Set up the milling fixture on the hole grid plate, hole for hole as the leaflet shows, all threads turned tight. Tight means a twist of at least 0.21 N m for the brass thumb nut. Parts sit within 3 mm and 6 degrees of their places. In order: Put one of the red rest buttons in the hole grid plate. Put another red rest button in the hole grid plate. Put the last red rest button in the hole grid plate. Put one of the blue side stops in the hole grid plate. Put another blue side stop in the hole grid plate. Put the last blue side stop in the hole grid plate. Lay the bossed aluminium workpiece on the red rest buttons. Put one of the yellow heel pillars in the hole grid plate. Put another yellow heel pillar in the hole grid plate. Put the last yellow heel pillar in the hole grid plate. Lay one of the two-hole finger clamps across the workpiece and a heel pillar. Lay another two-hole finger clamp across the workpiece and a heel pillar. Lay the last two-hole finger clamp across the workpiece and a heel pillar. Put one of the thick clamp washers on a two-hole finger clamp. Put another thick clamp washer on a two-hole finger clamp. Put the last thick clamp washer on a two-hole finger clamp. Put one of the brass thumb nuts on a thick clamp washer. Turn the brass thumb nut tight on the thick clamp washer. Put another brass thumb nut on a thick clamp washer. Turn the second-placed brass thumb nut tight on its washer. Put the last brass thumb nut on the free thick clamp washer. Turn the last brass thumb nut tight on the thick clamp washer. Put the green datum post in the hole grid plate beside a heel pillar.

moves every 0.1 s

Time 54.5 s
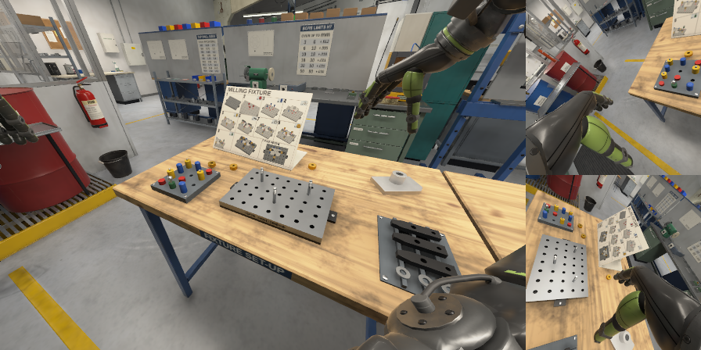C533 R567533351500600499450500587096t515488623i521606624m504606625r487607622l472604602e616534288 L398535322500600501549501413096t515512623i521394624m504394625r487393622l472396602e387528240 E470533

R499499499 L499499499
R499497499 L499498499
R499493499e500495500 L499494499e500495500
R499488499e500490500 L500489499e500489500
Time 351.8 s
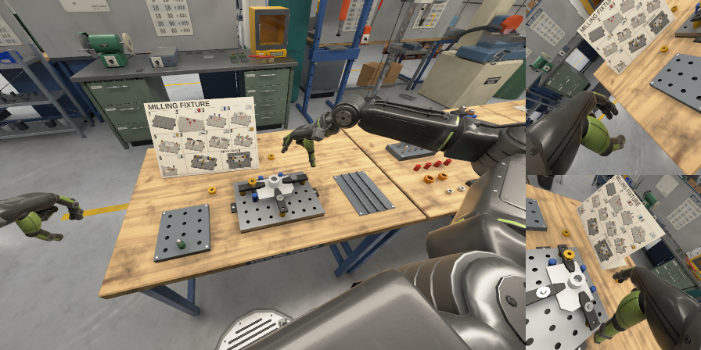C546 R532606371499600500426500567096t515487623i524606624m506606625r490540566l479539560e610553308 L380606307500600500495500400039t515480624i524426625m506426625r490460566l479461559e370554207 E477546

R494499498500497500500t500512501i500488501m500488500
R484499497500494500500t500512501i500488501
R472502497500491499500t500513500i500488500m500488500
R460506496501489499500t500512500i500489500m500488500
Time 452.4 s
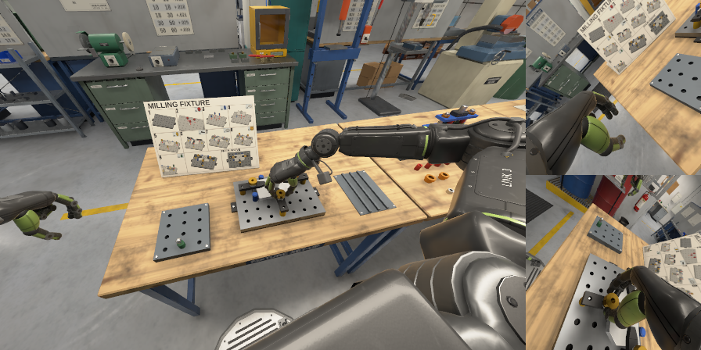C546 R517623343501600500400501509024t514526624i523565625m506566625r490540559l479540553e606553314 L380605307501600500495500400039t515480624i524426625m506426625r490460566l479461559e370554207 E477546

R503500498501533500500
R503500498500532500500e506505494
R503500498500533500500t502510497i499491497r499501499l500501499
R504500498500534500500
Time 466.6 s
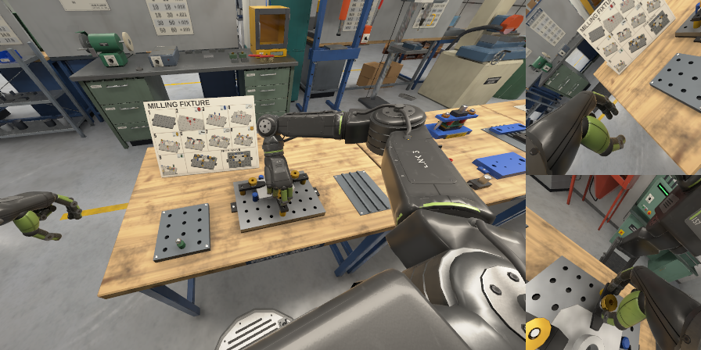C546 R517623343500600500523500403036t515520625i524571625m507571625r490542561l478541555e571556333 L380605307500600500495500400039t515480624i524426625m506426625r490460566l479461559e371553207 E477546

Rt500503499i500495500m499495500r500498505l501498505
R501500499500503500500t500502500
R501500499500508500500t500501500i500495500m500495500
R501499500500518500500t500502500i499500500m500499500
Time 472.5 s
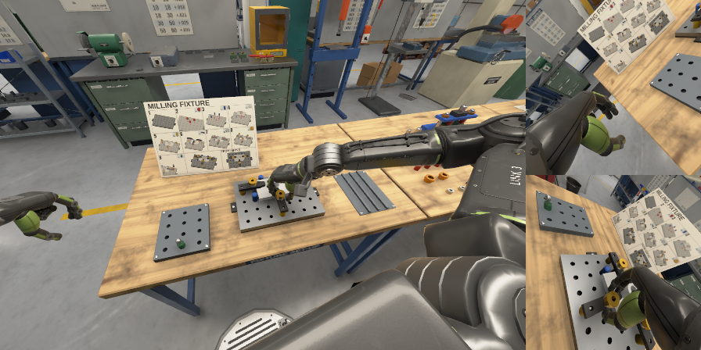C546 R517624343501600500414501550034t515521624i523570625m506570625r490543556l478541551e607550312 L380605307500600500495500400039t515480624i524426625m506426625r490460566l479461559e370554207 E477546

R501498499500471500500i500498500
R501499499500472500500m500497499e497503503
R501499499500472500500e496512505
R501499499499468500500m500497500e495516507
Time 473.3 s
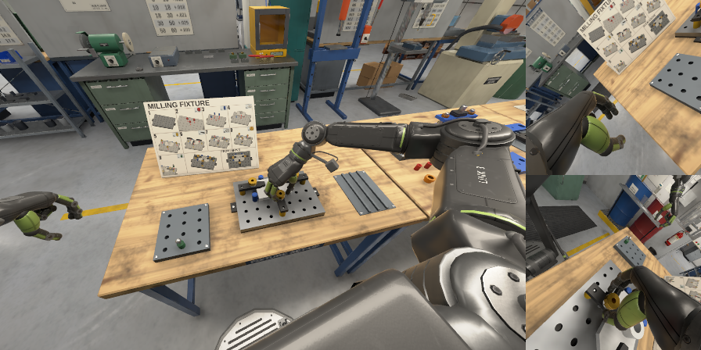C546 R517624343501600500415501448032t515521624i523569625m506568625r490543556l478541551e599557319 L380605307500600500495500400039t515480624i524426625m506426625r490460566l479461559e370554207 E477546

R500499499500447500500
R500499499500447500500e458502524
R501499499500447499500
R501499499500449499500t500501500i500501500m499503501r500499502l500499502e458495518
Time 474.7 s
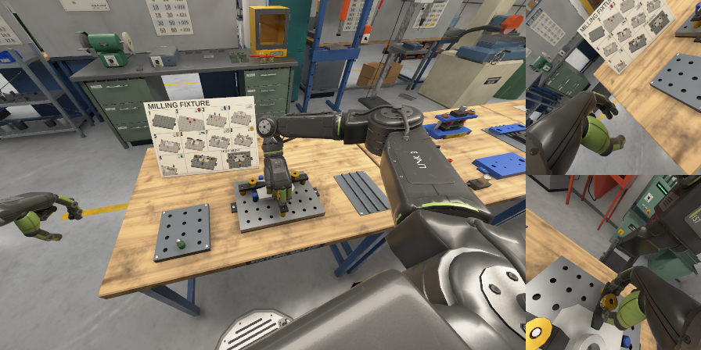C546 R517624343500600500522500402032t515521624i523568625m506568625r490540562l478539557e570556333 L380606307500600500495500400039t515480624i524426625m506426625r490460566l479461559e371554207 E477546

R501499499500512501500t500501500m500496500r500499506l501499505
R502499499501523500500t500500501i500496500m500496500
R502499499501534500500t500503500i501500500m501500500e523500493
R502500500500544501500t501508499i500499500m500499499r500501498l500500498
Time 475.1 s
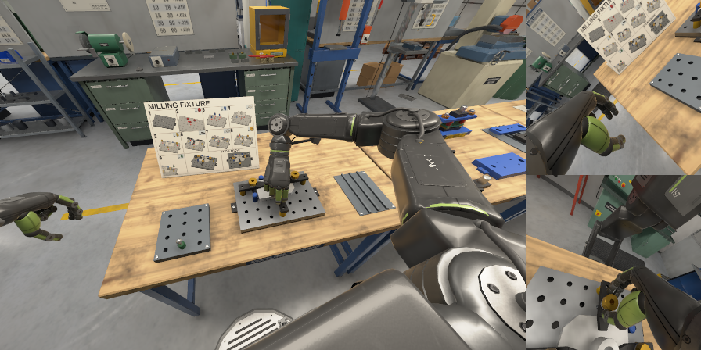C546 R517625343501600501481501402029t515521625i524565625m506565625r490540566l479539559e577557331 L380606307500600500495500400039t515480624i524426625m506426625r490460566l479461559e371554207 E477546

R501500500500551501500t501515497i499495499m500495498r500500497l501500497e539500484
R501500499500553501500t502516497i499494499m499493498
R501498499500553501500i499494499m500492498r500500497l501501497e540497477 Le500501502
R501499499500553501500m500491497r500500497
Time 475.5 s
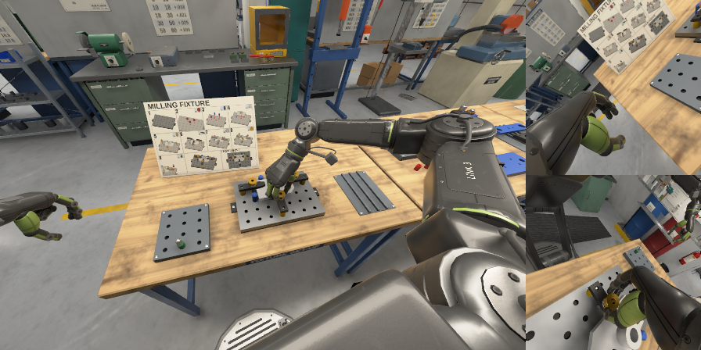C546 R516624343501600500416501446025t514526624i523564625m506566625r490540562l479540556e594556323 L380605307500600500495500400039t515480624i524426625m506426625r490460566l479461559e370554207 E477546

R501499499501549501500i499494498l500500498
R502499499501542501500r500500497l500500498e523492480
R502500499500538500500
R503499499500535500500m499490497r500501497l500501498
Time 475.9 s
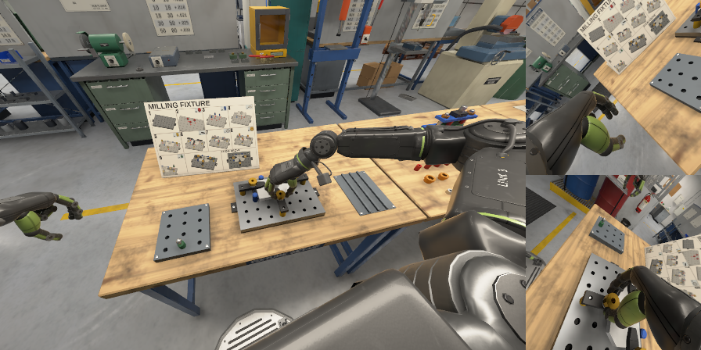C546 R516624343501600499400501506024t514526624i523564625m507566625r490540559l479540553e605554314 L380606307500600500495500400039t515480624i524426625m506426625r490460566l479461559e371554207 E477546

R503499499501533501500
R503500499501532500500
R503500499500531500500t502511497i499492498r500501499l500501498
R503500499500532500500
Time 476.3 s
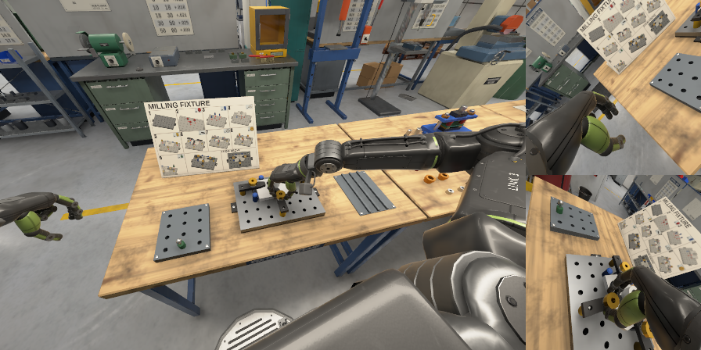C546 R516624343500600499414500552024t515527624i523565625m506567626r490541557l478541552e608554311 L380606307500600500495500400039t515480624i524426625m506426625r490460566l479461559e371554207 E477546

R503500499501534500500
R503499498501536499500m500488496r500501499
R503499498500541499500
R503500499500547500500
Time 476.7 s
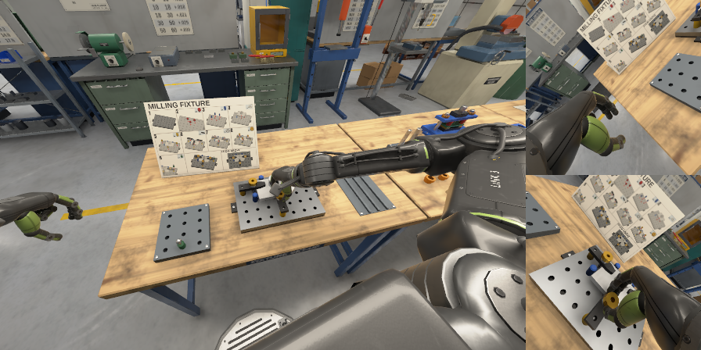C546 R516625343500600499457501591024t516527624i524566626m507567626r490542556l478541551e604556315 L380606307500600500495500400039t515480624i524426625m506426625r490460566l479461559e371554207 E477546

R503500498501550500500t499510497m499488495r499501499
R503499498501552499500e453504532 Le500501502
R503500497500553499500
R503499497500552499500e451505524
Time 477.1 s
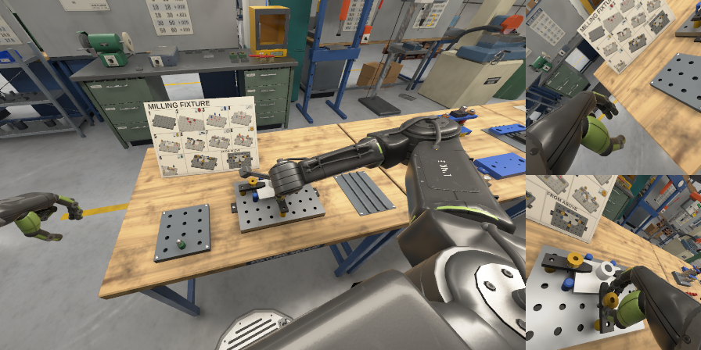C546 R517625343499600500534500594024t516526624i524565625m507566625r489543556l478541551e586559327 L380606307500600500495500400039t515480624i524426625m506426625r490460566l479461559e371554207 E477546

R503499496499546499500e457497518
R503499496499539499500e464489512 Le500499502
R503499496500524499500e478491507
Rt497511498i499492498e490497502
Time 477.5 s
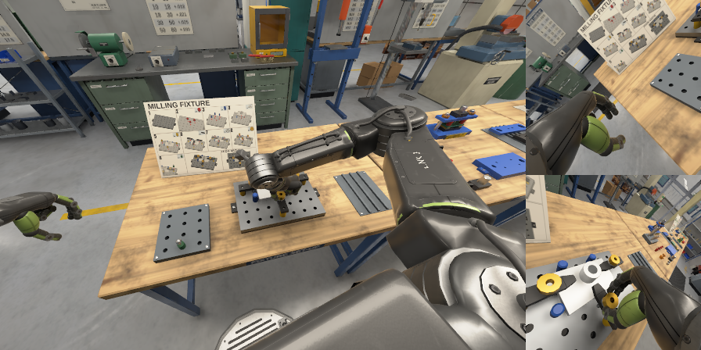C546 R517625343499600501573500568025t517526624i524565625m507565625r489543556l478541551e572557332 L380606307500600500495500400039t515480624i524426625m506426625r490460566l479461559e371554206 E477546

hold
hold
R501499499500500500500
Rt496512497m499491497
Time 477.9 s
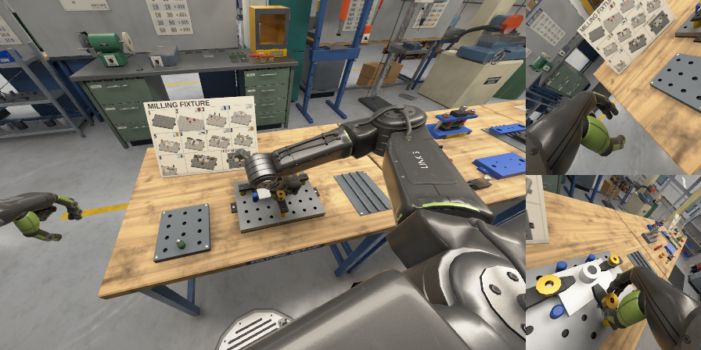C546 R517625344499600501574500567024t516525624i524564625m507565625r489543556l478541551e571556333 L380605307500600500495500400039t515480624i524426625m506426625r490460566l479461559e371554207 E477546

hold
hold
R501499499500500500500
hold
hold
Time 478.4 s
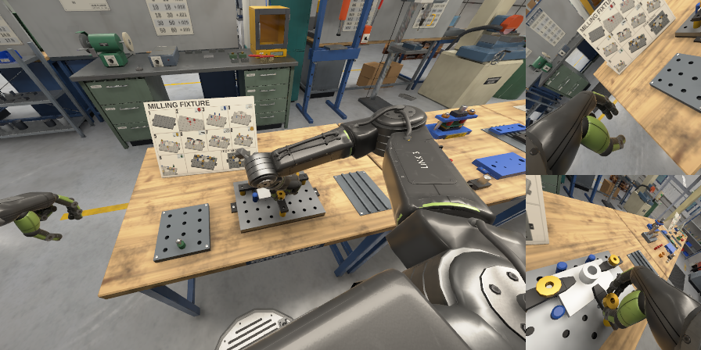C546 R517625344498600501574500567024t515525624i524564625m506565625r489543556l478541551e571556333 L380605307500600500495500400039t515480624i524426625m506426625r490460566l479461559e371554207 E477546

hold
hold
R501499499500500500500
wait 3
R502499497499496499500t499507498i500496499m500494498
R503499495499491498500t500501500i500499500m500499500
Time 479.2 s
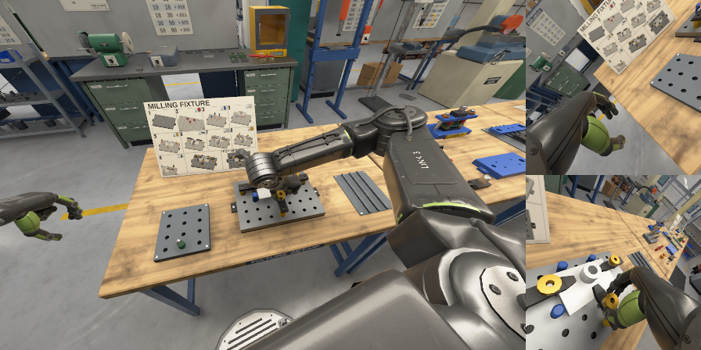C546 R517625344499600501572500570025t515525624i524565626m506565625r489543556l478541551e572556333 L380606307500600500495500400039t515480624i524426625m506426625r490460566l479461559e371554207 E477546

R503499495499481498500t500498500i500502500m500502500
R502499496500471499500t499496500i499503500m500504500
R501499498500461500500t499496500i499503500m500504500e529492489
R501499499500453500500t499498500m500503500 Le500499503
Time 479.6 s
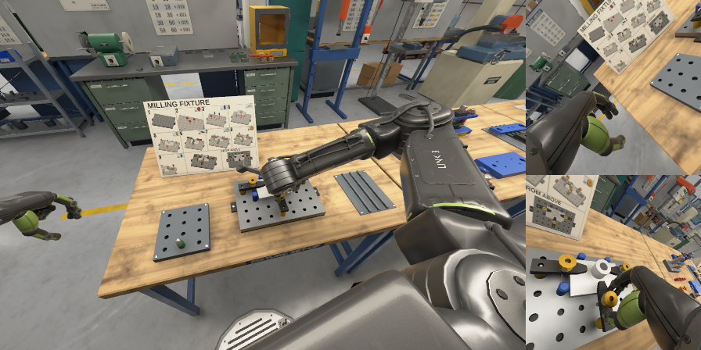C546 R517624343500600500531500595033t515521624i524570626m506570626r489543556l478541551e580553330 L380604307500600500495500400039t515480624i524426625m506426625r490460566l479461559e370553207 E477546

R501499499500450499500i500500499
R501498500500450500500i500499499
R501500500500450500500i500498499
R501498499500451500500e537497471
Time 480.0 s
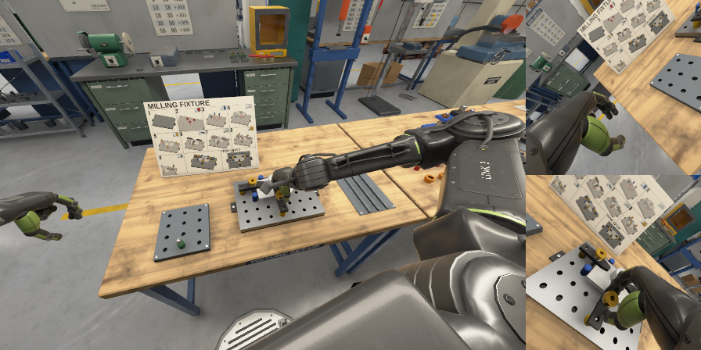C546 R517625343501600499457501590034t514521624i524571625m506570626r489543556l478541551e599553319 L380605307500600500495500400039t515480624i524426625m506426625r490460566l479461559e370554207 E477546

R501498499500456500500
R500499499500461501500i500497500e516492485
R500499499500464501500
R501499499500468500500
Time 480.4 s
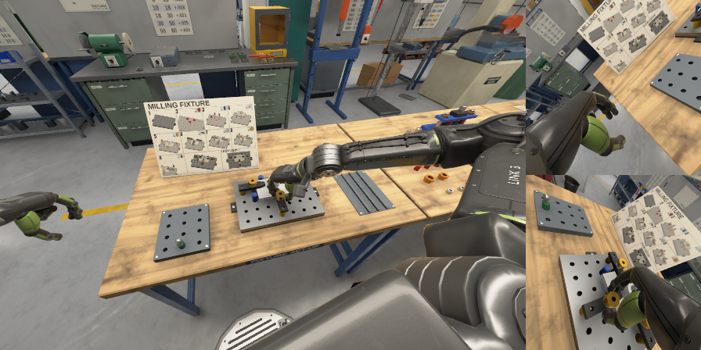C546 R517625343501600500414501552034t514521624i524569625m506571626r489543556l478541551e606550312 L380605307500600500495500400039t515480624i524426625m506426625r490460566l479461559e370554207 E477546

R501499500500472500500
R501499500500473500500e497503503
R501499500500471500500m500499499e499513503
R501499499500468500500e496516506
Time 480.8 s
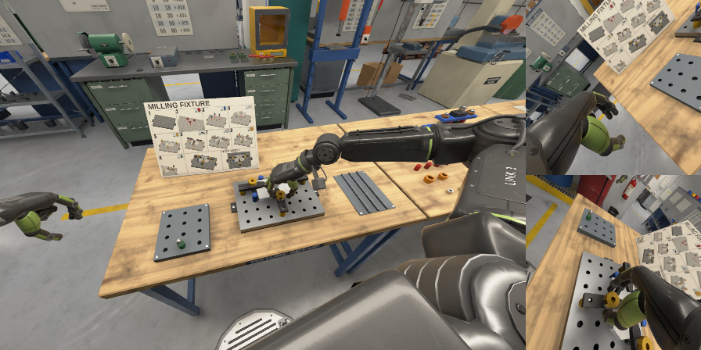C546 R517625344501600500401501511033t514521624i524569626m506570625r489543556l478541551e606551313 L380606307500600500495500400039t515480624i524426625m506426625r490460566l479461559e370554208 E477546

R501499499500467501500
R500499499500462501500
R500499499500455500500i500501500m500500501
R500498499500451500500
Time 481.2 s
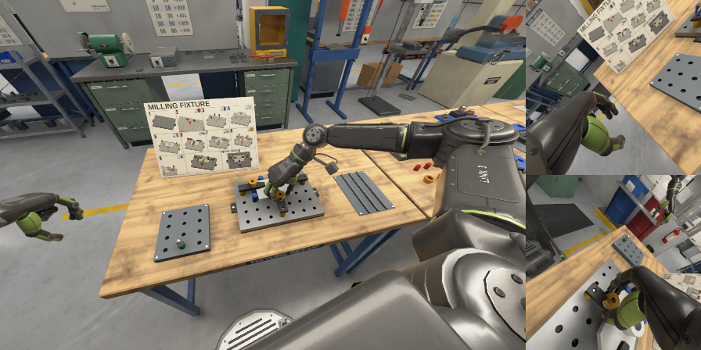C546 R517625343500600500413500451033t514521624i524569625m506571625r489543556l478541551e599556319 L380606307500600500495500400039t515480624i524426625m506426625r490460566l479461559e370554207 E477546

R500499499500450500500i500503500m500501500r500499502l500499501e463501525 Le500501501
R500499498500451499500t501501500r501497503l501498505
R500499498500451499500r500498506l500499504
R501499499500450499500r500499504l501498504e457499518
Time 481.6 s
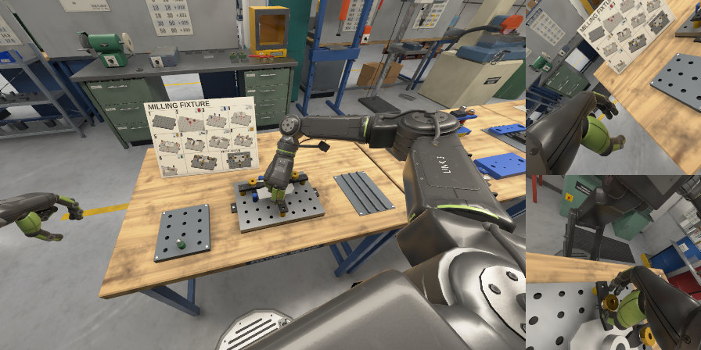C546 R517625343499600499470499405035t515521625i524571625m506571625r490540560l478540555e583557329 L380606307500600500495500400039t515480624i524426625m506426625r490460566l479461559e370554207 E477546

R501499499501450499500t500501500l501499503
R501499499501454499500r500500502
R501499499501459499500t499502500r500500502e471498508
R501500499501472499500r500500502l500500501
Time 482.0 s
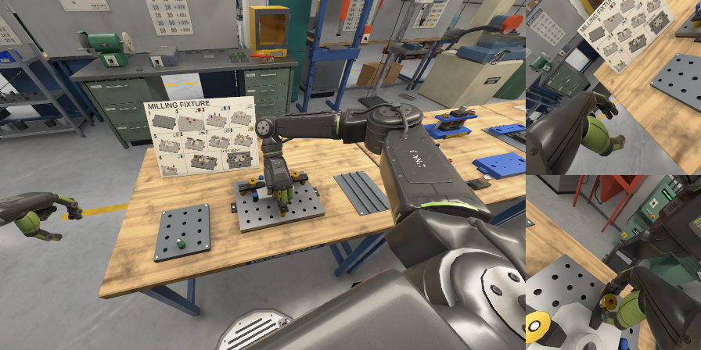C546 R516624343499600499534500406036t515520625i524571625m506571625r490540563l479539557e569556333 L380606307500600500495500400039t515480624i524426625m506426625r490460566l479461559e371554207 E477546

R502500500501488499500r500500502l500500501
R502499500t499503499
hold
Ri500499500m500499500r500500502l500500502
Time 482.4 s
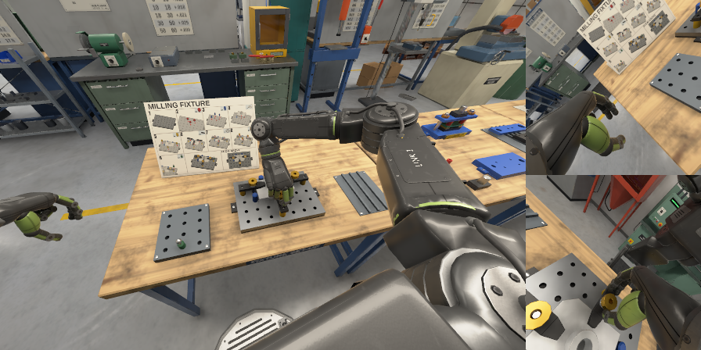C546 R517625343500600500539500408035t514521624i524571625m506571625r490540564l479539558e567555334 L380606307500600500495500400039t515480624i524426625m506426625r490460566l479461559e370554207 E477546

R502500499500502500500t501501500i500495500m500496500
R502499499500505500500t501500500
R501499500501513500500i500495500m500496500
R501500500501524500500i500496500m500496500e511500497
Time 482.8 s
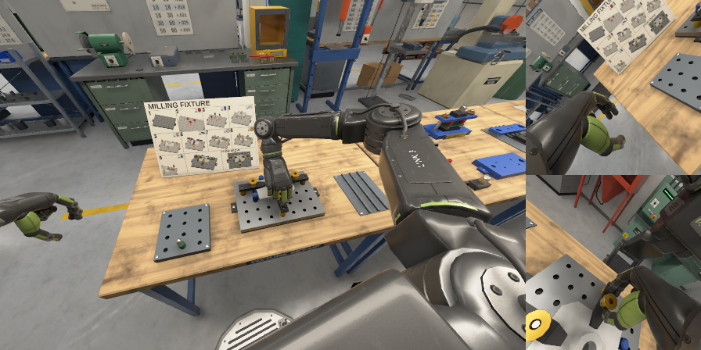C546 R517625343500600500525500403030t515521624i524566625m506567625r490540566l478539560e569556334 L380606307500600500495500400039t515480624i524426625m506426625r490460566l479461559e371554207 E477546

R502500499500535500500t501503500i500499500m501500500
R502499500500543501500t501508499i500498499m500499499r500500499l501501499
R502499500500548501500t501513498i499496499m500497499r500500497l501500497e536501487 Le500500503
R502499499500549501500t501514497i499494498m500495498l501501497
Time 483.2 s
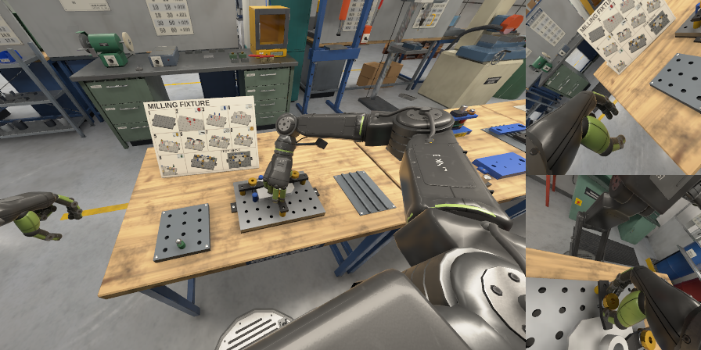C546 R517624343501600500459500409025t514524624i524564625m506566625r490540564l479539558e581556330 L380605307500600500495500400039t515480624i524426625m506426625r490460566l479461559e370554207 E477546

R501499499501549501500r500500497e538499481
R501499499501550501500t503513497i499493498m500492498r500500497l501500497
R501499499501550501500l500500498e536496476
R501499500500549501500r500500497l500500498
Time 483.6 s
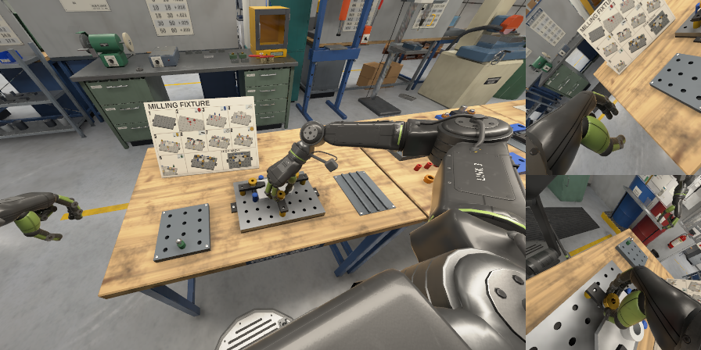C546 R516625343501600500408501462024t514525624i524564625m507566625r490540561l479539555e598555320 L380606307500600500495500400039t515480624i524426625m506426625r490460566l479461559e370554207 E477546

R502499500500545501500m499492497r500500497l500500498
R502499499501538501500
R503499499501533500500i499492498m499491497r500501497l500501498e512493488
R503499499501532500500
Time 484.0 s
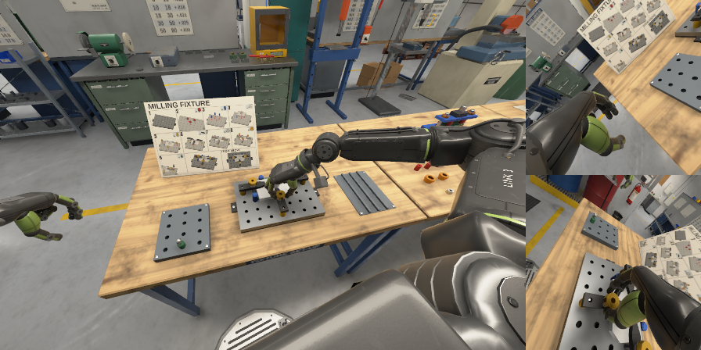C546 R517624343500600500402501518024t515526624i524565625m506567625r490540558l479540553e606553313 L380606307500600500495500400039t515480624i524426625m506426625r490460566l479461559e371554207 E477546

R503500499501531500500e507503493
R503500499501531500500r500501499l500501499e507513495
R503500499501532500500
R504500499500535500500
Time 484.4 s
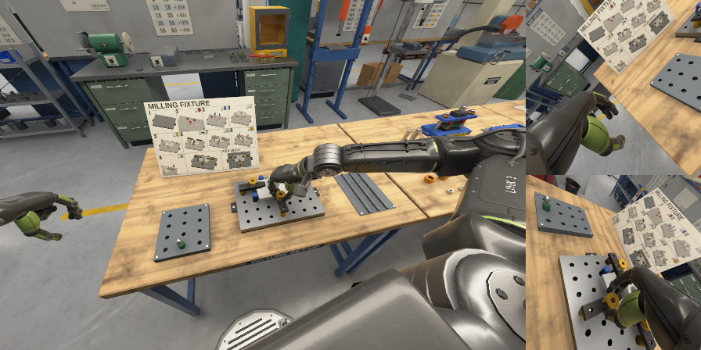C546 R516625343500600500421500561024t515527624i524565626m506567625r490542557l478541552e609556311 L380606307500600500495500400039t515480624i524426625m506426625r490460566l479461559e371554207 E477546

R504499499500537500500t502510498m500490496r499501499l500501499
R503499498501540499500
R503499498501546499500
R503499498501549500500
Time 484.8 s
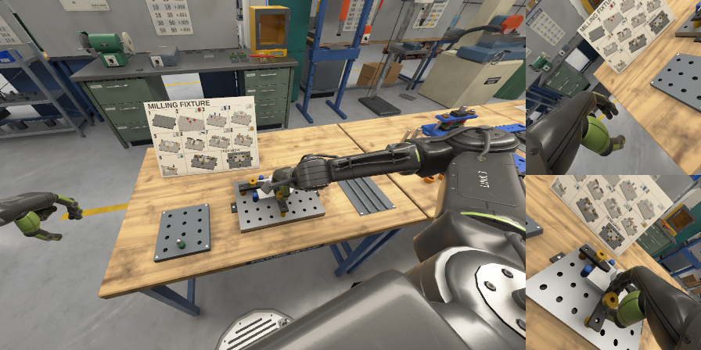C546 R517625343499600500474500597024t517527624i525566626m507567625r489542556l478542551e602559317 L380606307500600500495500400039t515480624i524426625m506426625r490460566l479461559e371554207 E477546

R503499498500550500500
R503499498500550499500t499510497i498490497r500501500e452507529
R503499497500550499500
R503499496500546499500e456498519
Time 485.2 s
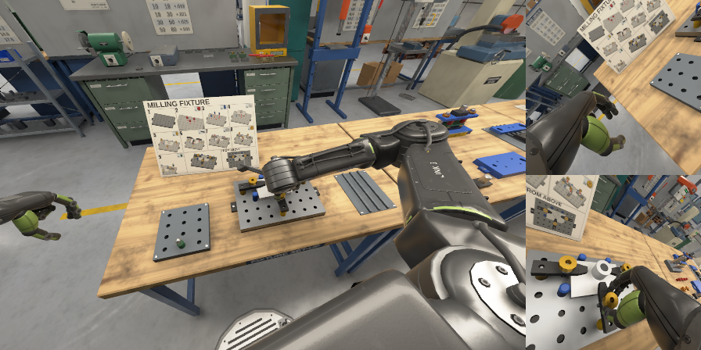C546 R517624343498600500547500588024t517526624i524565626m506566625r490543556l478542551e583562329 L380605307500600500495500400039t515480624i524426625m506426625r490460566l479461559e371554207 E477546

R503499496500540499500e462485515
R503499497500528498500t497511498e473486509
R502498496499512498500
hold
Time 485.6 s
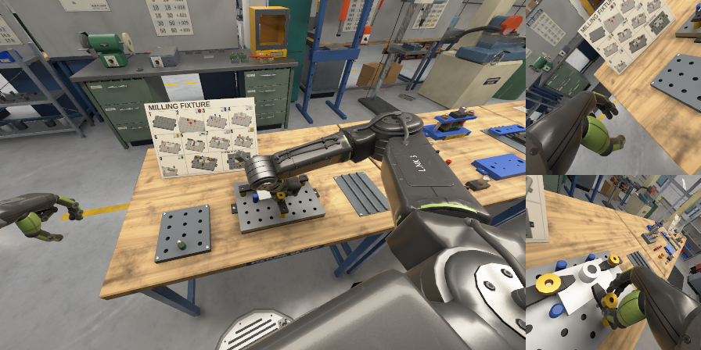C546 R517626343500600501574500568024t517525624i524565625m506565625r490543556l478542551e572560332 L380607307500600500495500400039t515480624i524426625m506426625r490460566l479461559e371554206 E477546

hold
R501499499500500500500
Rt497512497m500493498
hold
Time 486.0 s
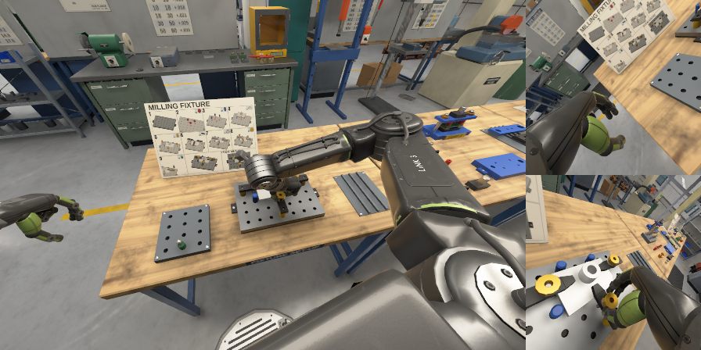C546 R517626344499600501574500567024t516525625i524564625m506565625r490543556l478542551e572560333 L380607307500600500495500400039t515480624i524426625m506426625r490460566l479461559e371554207 E477546

hold
hold
R501499499500500500500
hold
hold
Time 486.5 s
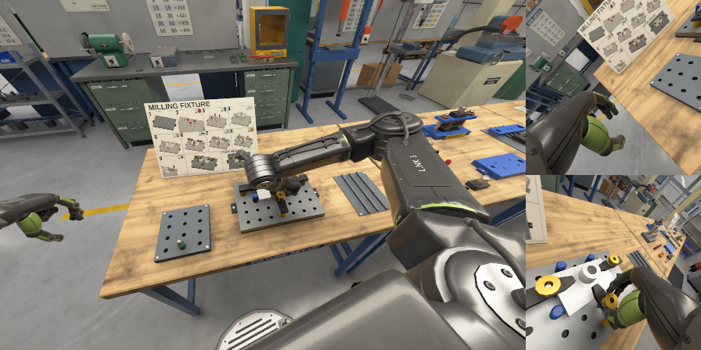C546 R517626344499600501574500567024t515525625i524564625m506565625r490543556l478542551e572560333 L380607307500600500495500400039t515480624i524426625m506426625r490460566l479461559e371554207 E477546

R501499499
R501499499500500500500
hold
hold
hold
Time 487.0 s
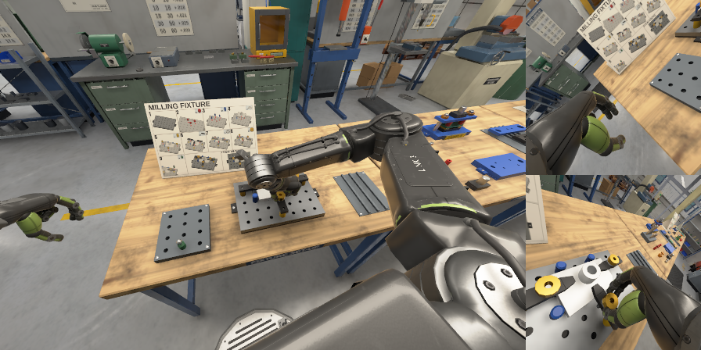C546 R517626344499600501575500567024t515525625i524564625m506565625r490543556l478542551e572560333 L380607307500600500495500400039t515480624i524426625m506426625r490460566l479461559e371554207 E477546

R502499497500496500500t499510498i499495499m500495498
R502499496500490499500t499503499i500498499m500498499e503490500
R502499496499481499500t500499500i500501500m500501500e507484498
R502499497499472499500t499496500i500503500m500503500e518486495
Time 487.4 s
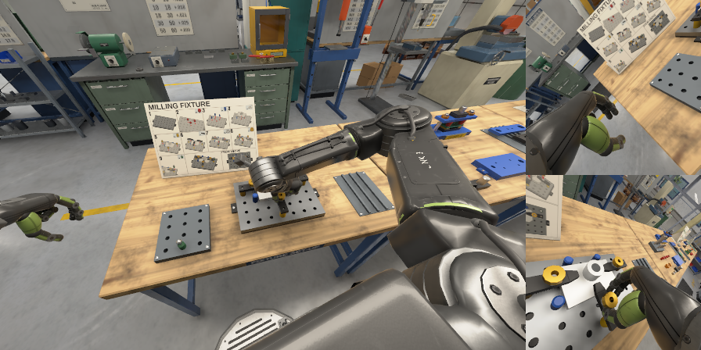C546 R517626343500600500559500581027t516524624i525567626m506566625r490543556l478542551e574557332 L380607307500600500495500400039t515480624i524426625m506426625r490460566l479461559e371554207 E477546

R502499498500465500500t499495500i499503500m500504500
R501499499500461500500t500497500
R501499499500459500500t500499500
R501499500500459500500i500499499
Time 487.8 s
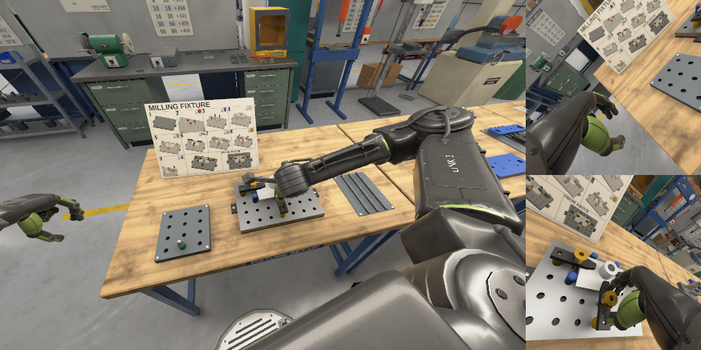C546 R517626343500600500504500600034t515521624i524570626m506570625r490543556l478542551e587554327 L380607307500600500495500400039t515480624i524426625m506426625r490460566l479461559e370554207 E477546

R501499500500459500500
R501499499501462500500i500498499
R501498499501477501500
R501498499500492501500
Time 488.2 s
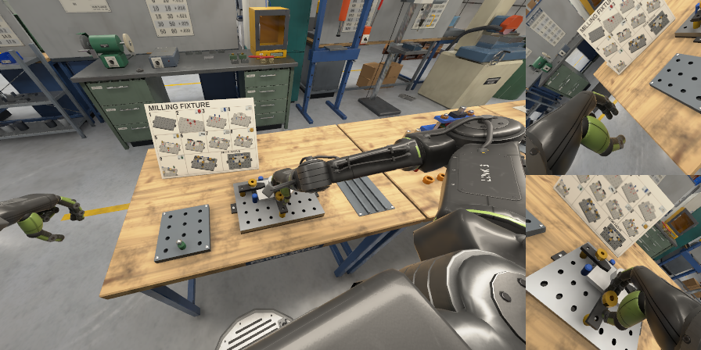C546 R517626343500600500461500592034t515521624i524570625m506570625r490543556l478542551e600554318 L380607307500600500495500400039t515480624i524426625m506426625r490460566l479461559e370554207 E477546

Ri500498500
hold
Rt500506500i499500500m500496500r500497510l501497509
Ri499501500
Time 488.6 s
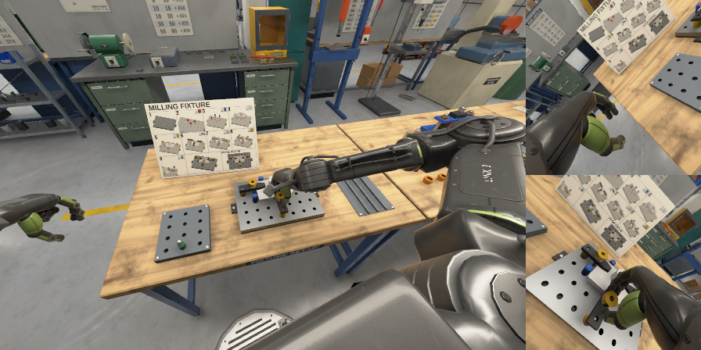C546 R517626343500600500461500592031t515523625i524570625m506569625r490541561l478540555e601554318 L380607307500600500495500400039t515480624i524426625m506426625r490460566l479461559e370554207 E477546

Rt500506500m500499500
Rt500505500i500501500m500501500
Rt500505500
Rt500506499i500497500m500495499
Rt501516495i499491499m500489497r500501498l500500498
Rt502525491i499486497m499485495r500500497l501500497
Rt503525490
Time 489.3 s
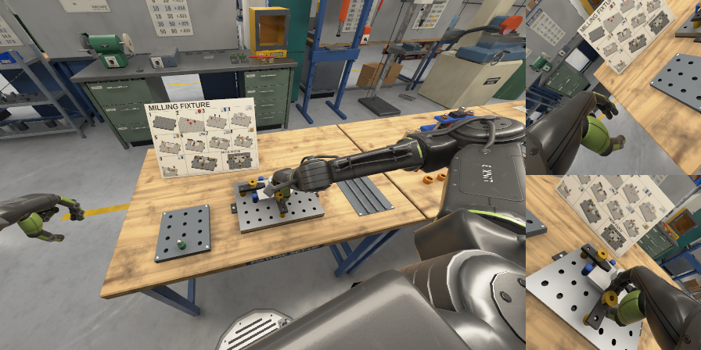C546 R517626343500600500461500592024t515529624i524569625m506568625r490541564l478539558e601554318 L380607307500600500495500400039t515480624i524426625m506426625r490460566l479461559e370554208 E477546

R500499499500504500500t503527490i498486496m499485494r500500497l501501497
R500499499500508500500m500485494r500500497
R500499500500509500500t503527490i498485496l500500498
R500499500500509500500r500501497l500500498
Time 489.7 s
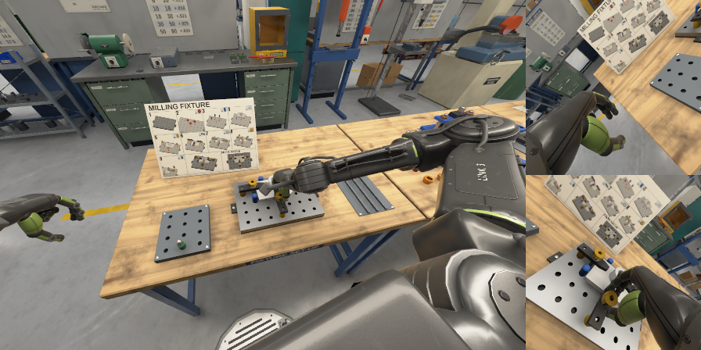C546 R517626343500600500470500595023t514530624i524568625m506567625r490540561l479540555e599555320 L380607307500600500495500400039t515480624i524426625m506426625r490460566l479461559e370554208 E477546

R500499499501509500500t504530488m500485494l500500498
R500499499501509500500t505533486i497484495m500484494r500501497l500501498e491498507
R500499500500509500500t506535484i497483494m499482492r500501497l500501498
R500499500500509500500
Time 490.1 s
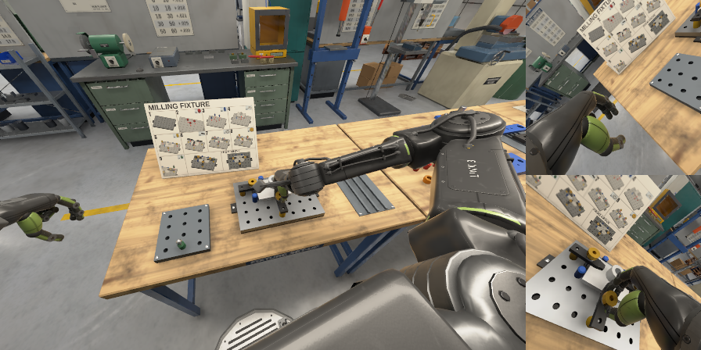C546 R517626343500600500483500599022t514530624i525568625m506567625r490541558l478541552e595554322 L380607307500600500495500400039t515480624i524426625m506426625r490460566l479461559e370554208 E477546

R500499500500509500500t507535484l500501499
R501499500500509500500
R501499500500509500500i497482494m501483493r500502499l500501499
R500499500500509500500
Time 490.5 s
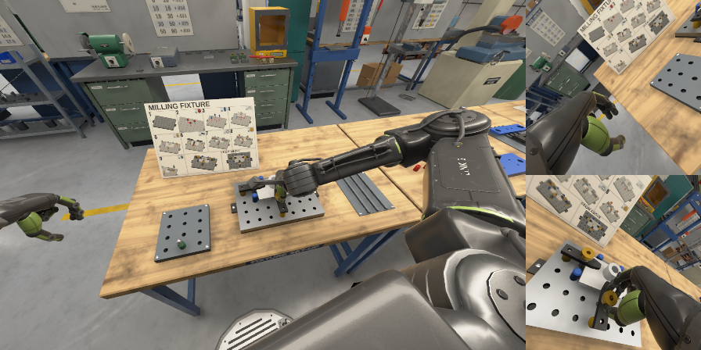C546 R517626343500600500497500600022t515530624i525568625m505565625r490542556l478542551e591554325 L380606307500600500495500400039t515480624i524426625m506426625r490460566l479461559e370554208 E477546

R500499500500509500500
R500499500500509500500
R500499500500509500500
R500499500500509500500e490499505
